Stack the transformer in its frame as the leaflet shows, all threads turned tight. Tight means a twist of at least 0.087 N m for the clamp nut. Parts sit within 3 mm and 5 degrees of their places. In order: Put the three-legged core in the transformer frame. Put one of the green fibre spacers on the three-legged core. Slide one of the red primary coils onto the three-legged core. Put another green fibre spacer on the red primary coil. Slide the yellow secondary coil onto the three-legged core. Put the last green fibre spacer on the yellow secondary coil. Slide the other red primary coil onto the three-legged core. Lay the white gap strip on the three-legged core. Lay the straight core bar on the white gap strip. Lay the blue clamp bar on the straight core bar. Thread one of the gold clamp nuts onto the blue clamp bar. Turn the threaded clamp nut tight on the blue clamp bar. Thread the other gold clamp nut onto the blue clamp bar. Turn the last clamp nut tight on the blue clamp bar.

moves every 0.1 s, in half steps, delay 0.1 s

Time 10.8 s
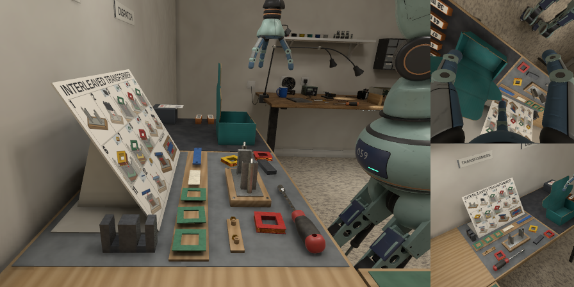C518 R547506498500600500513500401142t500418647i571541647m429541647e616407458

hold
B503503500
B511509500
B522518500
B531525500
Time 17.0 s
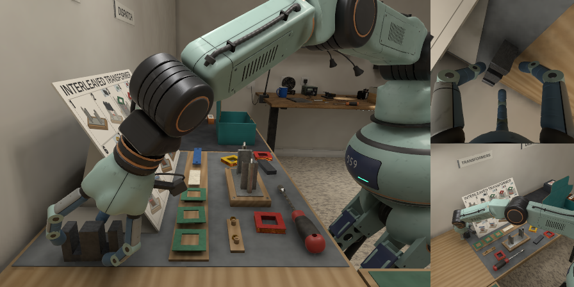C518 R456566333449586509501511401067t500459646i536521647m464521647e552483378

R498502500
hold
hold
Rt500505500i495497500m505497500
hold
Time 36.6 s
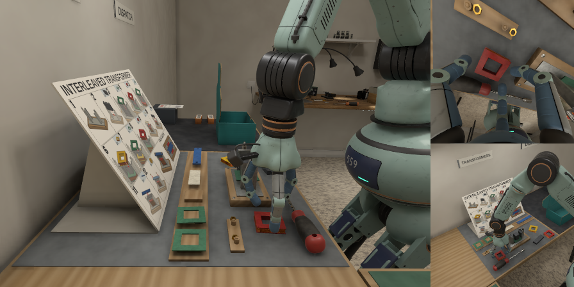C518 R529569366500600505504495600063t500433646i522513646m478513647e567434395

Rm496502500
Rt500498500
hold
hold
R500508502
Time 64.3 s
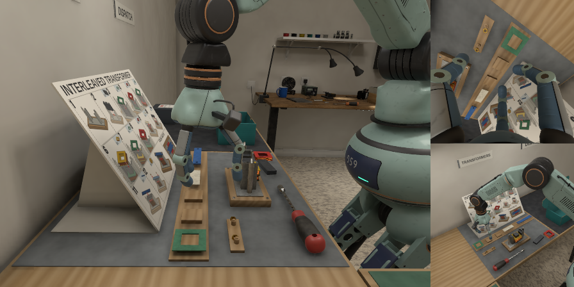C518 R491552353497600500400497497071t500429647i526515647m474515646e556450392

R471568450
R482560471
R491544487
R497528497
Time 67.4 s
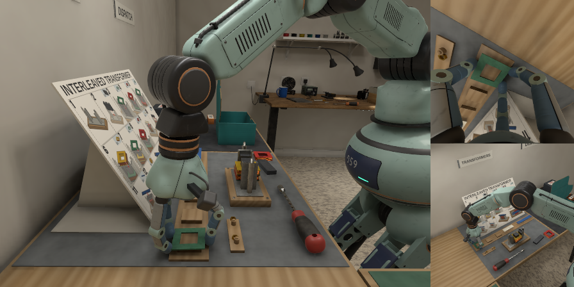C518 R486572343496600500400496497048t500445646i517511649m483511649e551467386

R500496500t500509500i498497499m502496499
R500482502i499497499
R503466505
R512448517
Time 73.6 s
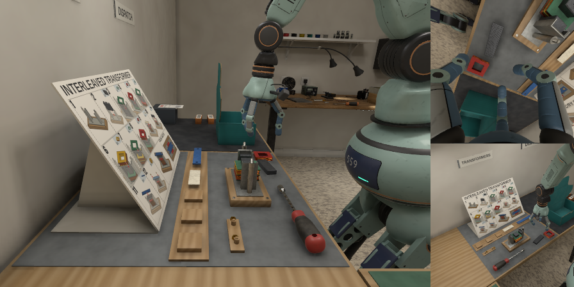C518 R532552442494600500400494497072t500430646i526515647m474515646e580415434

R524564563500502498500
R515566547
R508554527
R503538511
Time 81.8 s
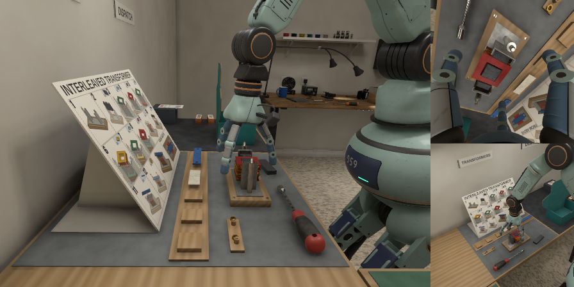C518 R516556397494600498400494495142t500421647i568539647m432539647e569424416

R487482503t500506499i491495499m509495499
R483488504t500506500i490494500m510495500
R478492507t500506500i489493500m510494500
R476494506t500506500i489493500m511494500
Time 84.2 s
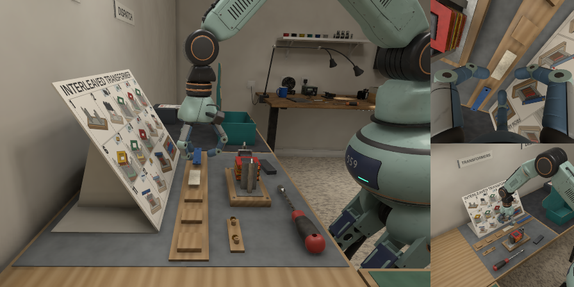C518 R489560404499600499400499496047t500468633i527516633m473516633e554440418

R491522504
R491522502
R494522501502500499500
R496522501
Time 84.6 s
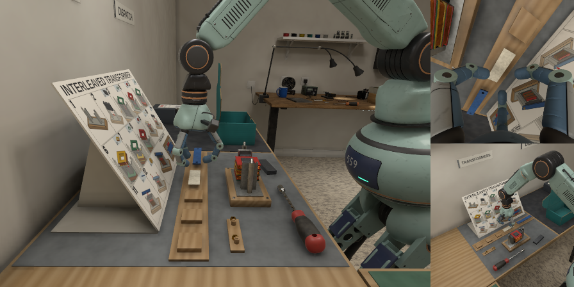C518 R487565404499600499400499497047t500468632i527516633m473516633e551444418

R496524499
R498524500
R500522500
R500518502
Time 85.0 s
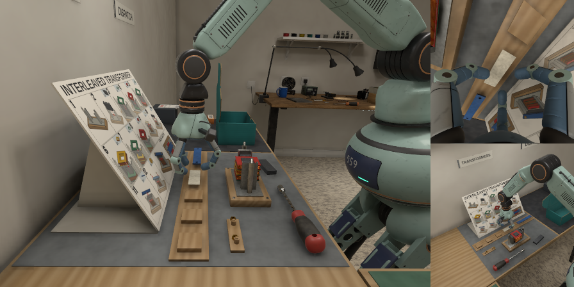C518 R487570404500600500400500497047t500468632i527516633m473516633e549447417

R498512500
R500506500
hold
hold
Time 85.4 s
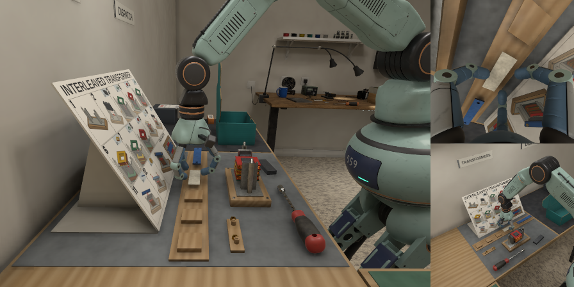C518 R487572404500600500400500497047t500468632i527516633m473516633e548448417

hold
hold
R500510500
R500518498
R500514498
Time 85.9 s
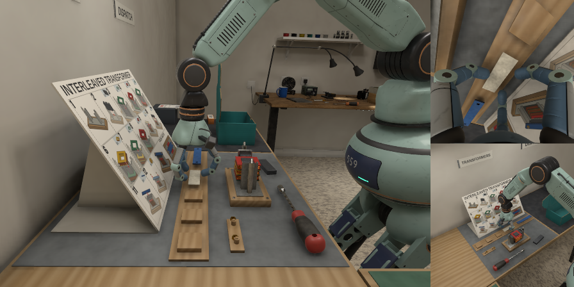C518 R487574404500600500400500497047t500468632i527516633m473516633e548450417

hold
hold
Rt500505500i495497500m505497500
Rt500500501i499499499m501499499
Rt500502499i496497498m504498498
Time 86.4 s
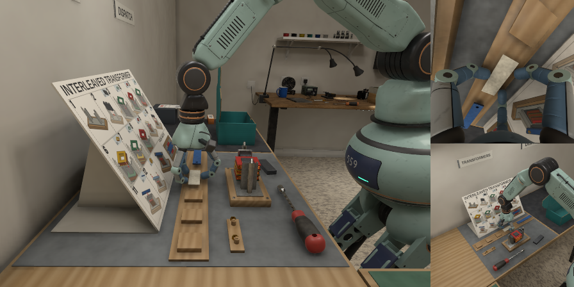C518 R487575404500600500400500497042t500471633i525514633m475514633e547450417

Rt500506500i496497500m504498500
Ri496498501
Ri496498501m503498501
Rt500498500i496498500m504497500
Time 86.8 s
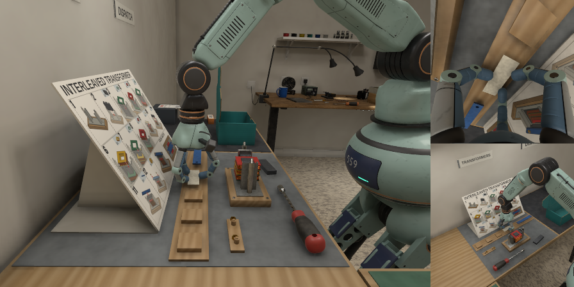C518 R487574404499600500400499497034t500475633i521513633m478513633e547450417

Rt500500499i498498498m503498498
Rt500503498i496497497m504497497
hold
Rt500505498i496497498m503497498
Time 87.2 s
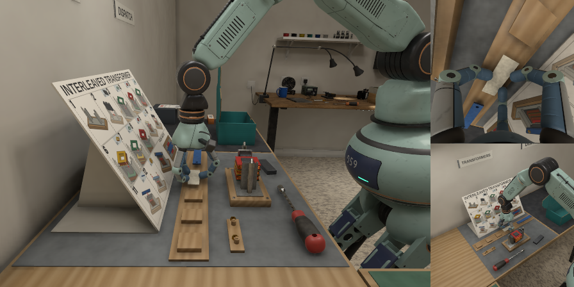C518 R487574404500600500400500497031t500474632i519512632m481512632e547450417

hold
hold
R502484500
R509464498
R528446495500500498500
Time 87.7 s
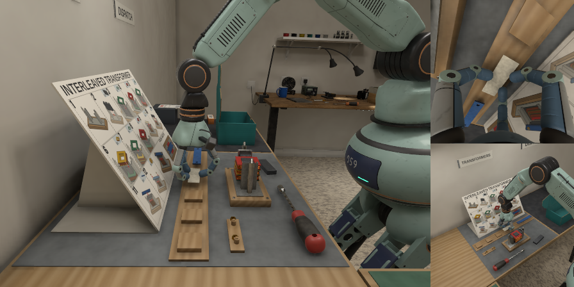C518 R488571404499600500400499497030t500474633i518512631m482512631e549447417

R546438491
R561432488501500496500
R571434487
R580442485499500496500
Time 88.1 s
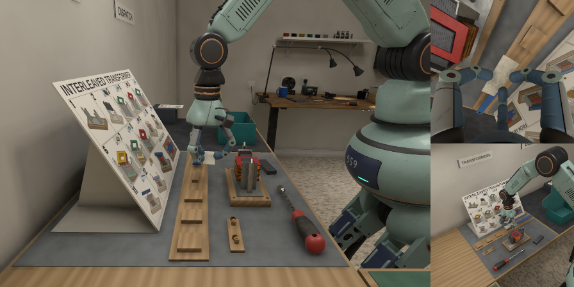C518 R500557402501600501400501497030t500474633i518512631m482512631e560433417

R584452484
R578474482501502496500
R570494484
R541512492501500496500
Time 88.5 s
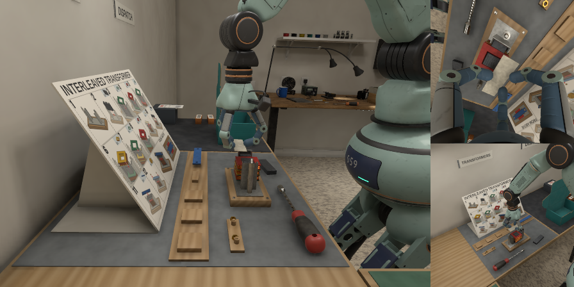C518 R517550398502600501400502498030t500474633i518512631m482512631e571423416

R515522497
R502522500
R500514500
R500506500
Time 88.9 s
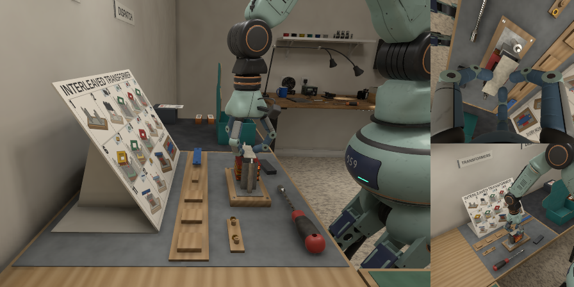C518 R519554398504600501400504497030t500474633i518512631m482512631e569424416

R500502500
hold
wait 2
R500502500499500498500
R500504500
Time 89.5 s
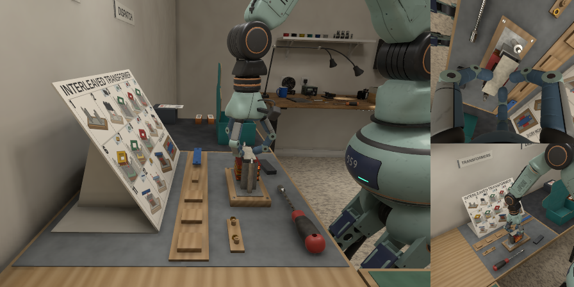C518 R519555398504600501400504497030t500474633i518512631m482512631e569425416

R500506500499498498500
R498504500499498498500
R498506500500500498500
R500510500
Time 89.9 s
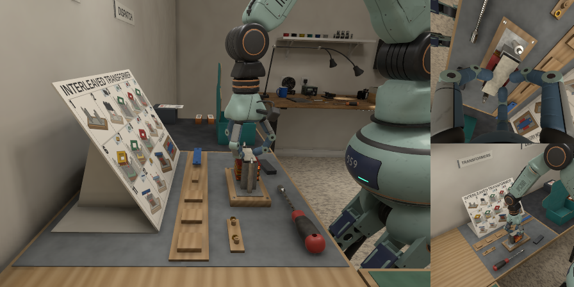C518 R519556398506600500400506496030t500474633i518512631m482512631e568426416

R500514500
R500514500
R500510500
hold
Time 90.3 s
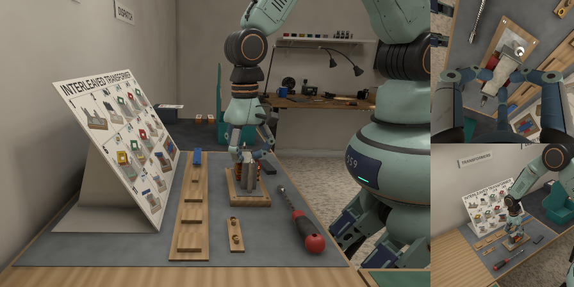C518 R519558398506600500400506497030t500474633i518512631m482512631e566427415

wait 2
Rt500503498i499498499m501498499
Rt500499499i503500500m497500500
Rt500495501i508503501m493503501
Rt500494501i510504501m491504501
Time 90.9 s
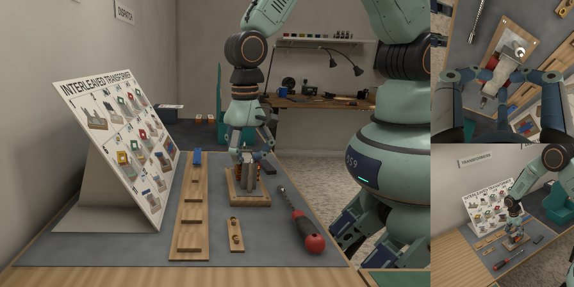C518 R519559398506600500400506497034t500473632i520512631m479512631e566427415

Rt500495500i508504501m493504501
hold
Ri501501500
hold
hold
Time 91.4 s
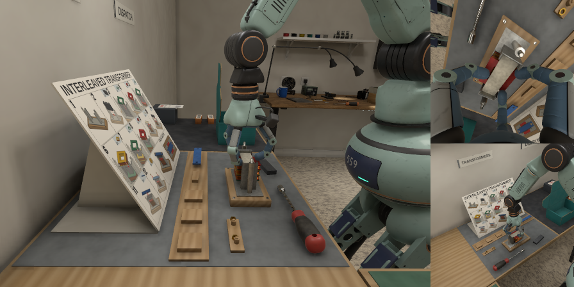C518 R519559398506600500400506497048t500468632i527516632m473516632e566427415

R501474502
R506452510500498500500
R521446534500496502500
R535458558500494502500
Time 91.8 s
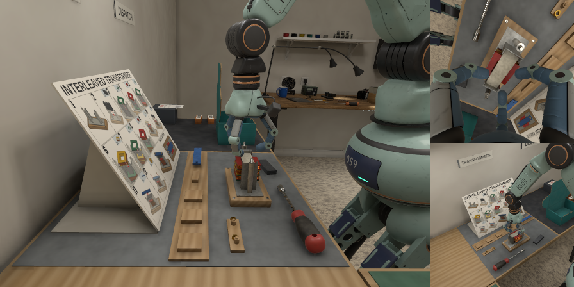C518 R521551401505600500400505495048t500468632i527516632m473516632e572422418

R544480573500492502500
R549504578500492502500
R547524577501492502500
R546540573501492502500
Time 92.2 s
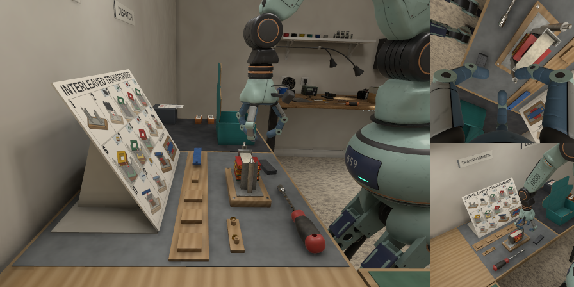C518 R531550417503600500401503489048t500468632i527516632m473516632e578416425

R540556565501492502500
R532568553501492502500
R519570531500492502500
R509562515500494502500
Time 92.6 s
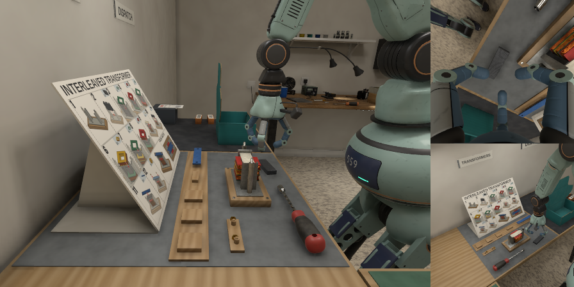C518 R538564429501600500401501483048t500468632i527516632m473516632e571421429

R505548505501496502500
R502532500
R500520498
R498512500
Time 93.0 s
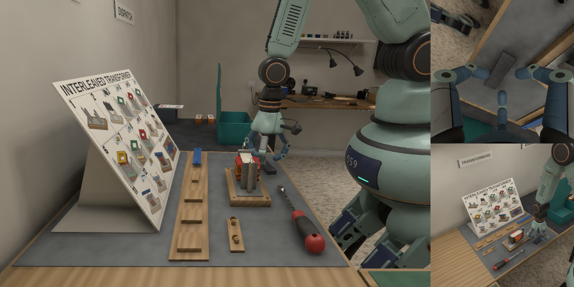C518 R538572429500600500402500481048t500468632i527516632m473516632e565426429

hold
hold
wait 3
R500508500
R501518502
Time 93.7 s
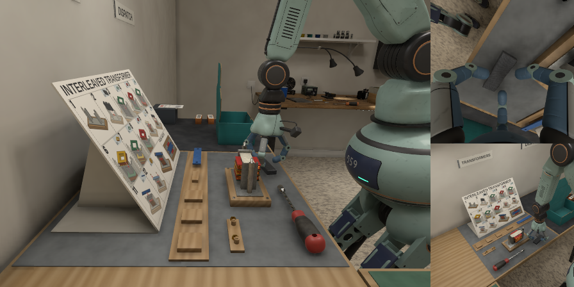C518 R538573429500600500402500481048t500468632i527516632m473516632e564427429

R501520502
R504516501
R504512501
R504508501
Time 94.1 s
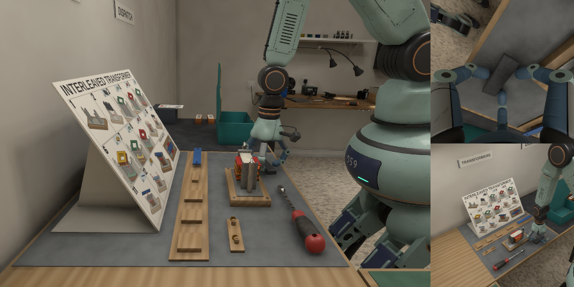C518 R538576430500600500402500481048t500468632i527516632m473516632e562429429

R502504500
hold
hold
Rt500506500i495497500m505497500
Rt500501501i499499500m501499500
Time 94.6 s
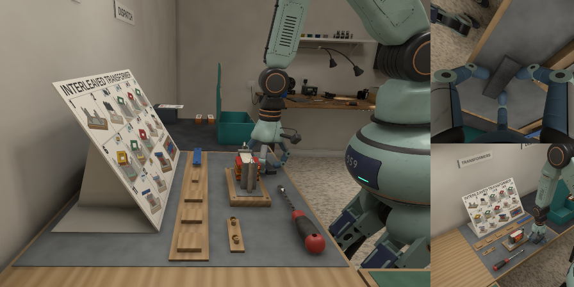C518 R539577430500600500402500481048t500468632i527516632m473516632e561430429

Rt500503499i495496497m505496497
Rt500505497i491494494m509494494
Rt500512495i485491492m516491492
Rm512492494
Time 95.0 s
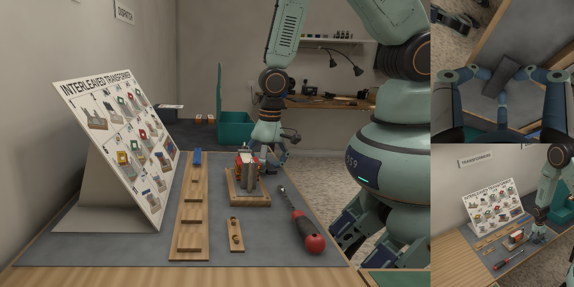C518 R539577430500600500402500481035t500472631i520513629m479513629e561430429

Rt500512496i492493497m508493497
Rt500512495i496492498m504492498
Rt500513494i498492499m503492498
hold
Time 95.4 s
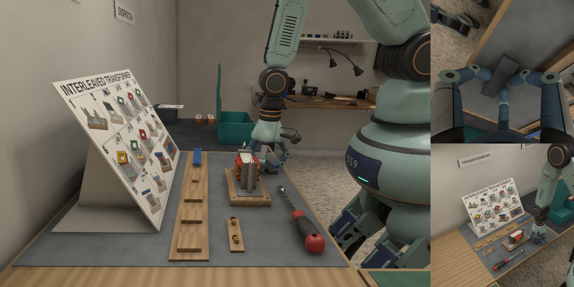C518 R539577430500600500402500481027t500473633i514512628m486512629e561430429

Rt500512493i499491497m502491497
R500500500
R498486500
R499466498i500490497m501490497
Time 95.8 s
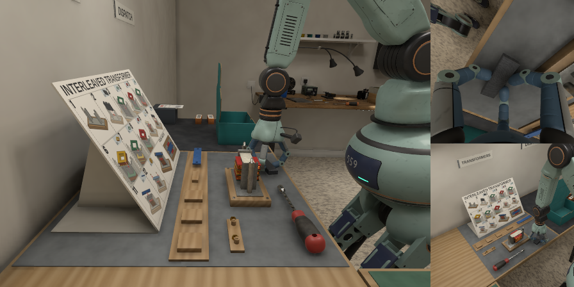C518 R539577430500600500402500482027t500473632i514512629m486512629e561430429

R493444488500502500500t500512494i495493496m505493495
R487428476500506500500
R476422461500508500500
R467426451500508500500
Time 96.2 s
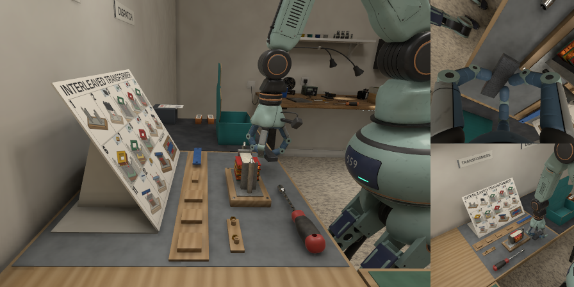C518 R537564426500600500401500484027t500473632i513513629m487512629e570422428

R461434441500508500500
R457440432499508498500
R452452427499508498500
R452468427500510500500
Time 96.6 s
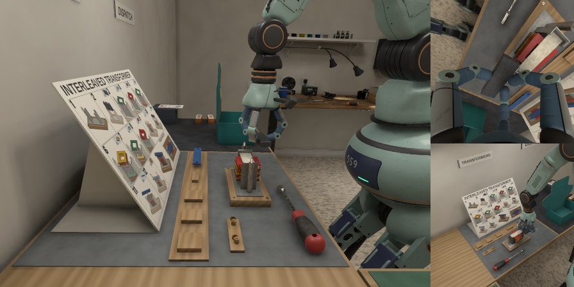C518 R528550413501600500400501490026t500473633i513513629m487512629e578417424

R457492432500508500500
R466514446498506500500
R477524468
R491524485500502502500
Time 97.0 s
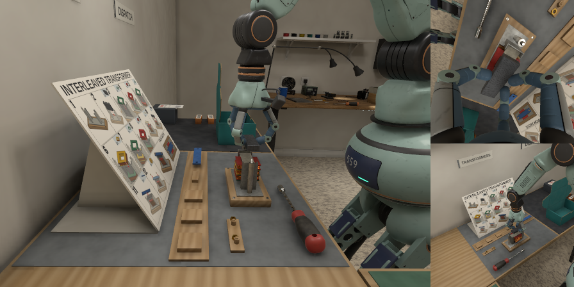C518 R519551399501600500400501496026t500473633i512513629m487513629e572421417

R497518495
R500510500
R500504502
hold
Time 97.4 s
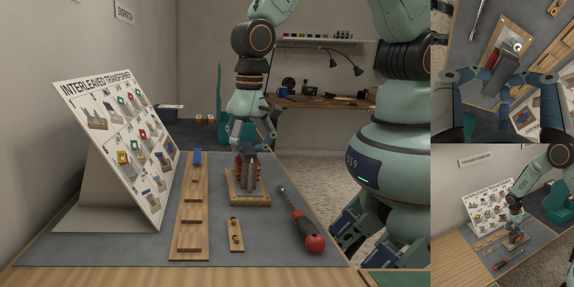C518 R519553398500600500400500497026t500473633i512513629m487513629e571423416

hold
hold
Ri497492496m503492496
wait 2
R500500498
R500500498500500502500
R500502500499500504500
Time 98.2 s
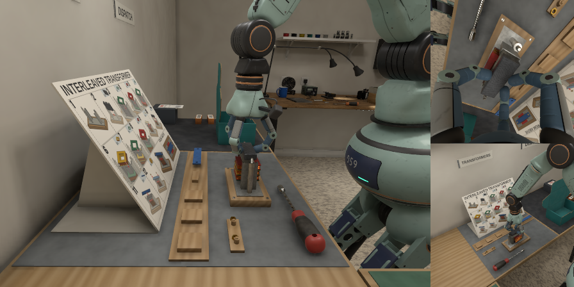C518 R519554398500600500400500497026t500473633i513513629m487512629e571423416

R502502500
R502504500
R500508498
R500512500
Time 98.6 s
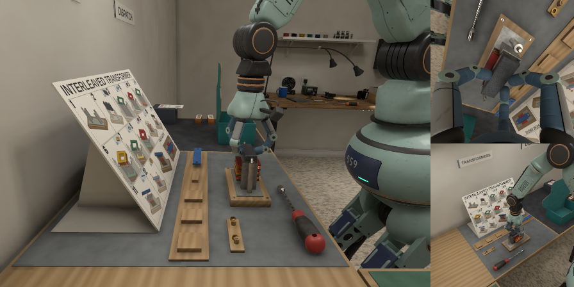C518 R519555398499600500400499497026t500473633i512513629m487512629e570423416

R500512500
R500508500
hold
hold
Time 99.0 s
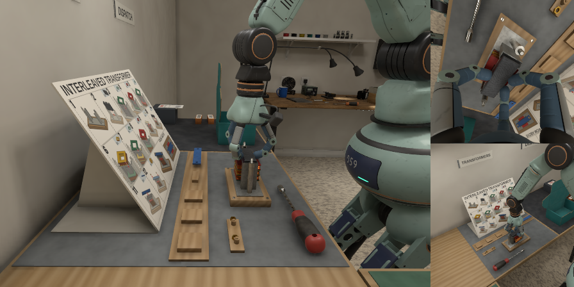C518 R519557398499600500400499497026t500473633i512513629m487512629e569424416

hold
R500500500t500506497i498496498m502496498
Rt500501500i499500500m501500500
Rt500498500i502501500m498501500
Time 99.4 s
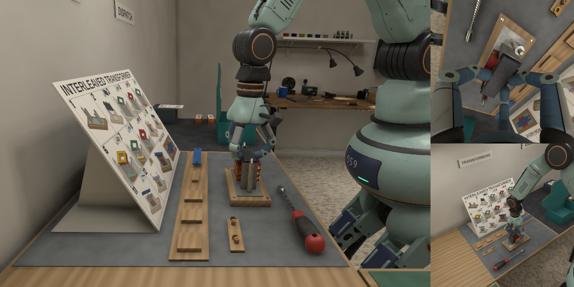C518 R519557398499600500400499497026t500473633i512513629m487513629e569424416

Rt500496499i504502500m496502500
Rt500493500i511504501m489504501
Ri512503503m488503503
Rt500499500i510502503
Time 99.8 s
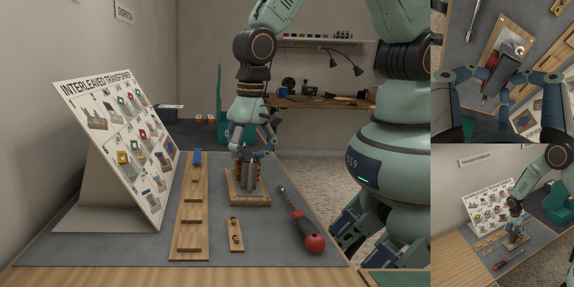C518 R519557398499600500400499497039t500467633i519515630m481515630e569424416

Rt500502500i506500502m495500502
Rm497500501
hold
hold
R500476500
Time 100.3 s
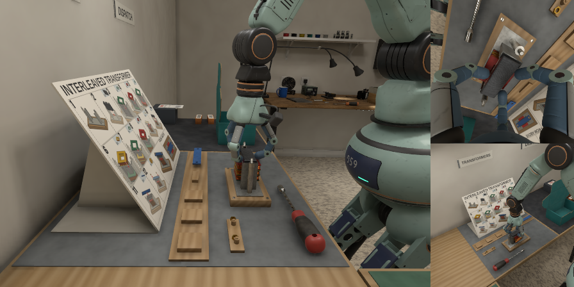C518 R519557398499600500400499497047t500468633i527516632m473516632e569424416

R500454500
R502464500
hold
hold
